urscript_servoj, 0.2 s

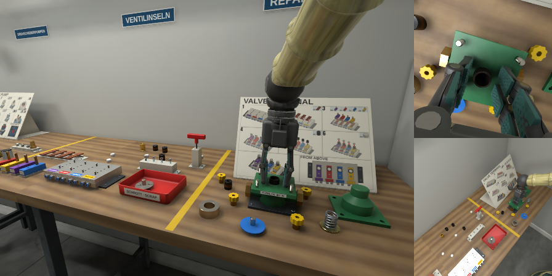R joints 141 11 23 84 -25 -64 13, 829 -135 83, -1 1 -100, 18 -98 -1, 40. Torso joints 417. Base. Camera 313 -227 321, 84 48 -26, 50 -87 -1
servoj([2.4669, 0.1909, 0.4081, 1.4732, -0.4295, -1.1201, 0.2355])
rq_move(163)
set_torso([0.417])
set_base([0.000, 0.000, 0.0000])

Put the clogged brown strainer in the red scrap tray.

servoj([2.4673, 0.1910, 0.4080, 1.4741, -0.4294, -1.1197, 0.2359])
rq_move(213)
set_base([0.000, 0.000, 0.0004])
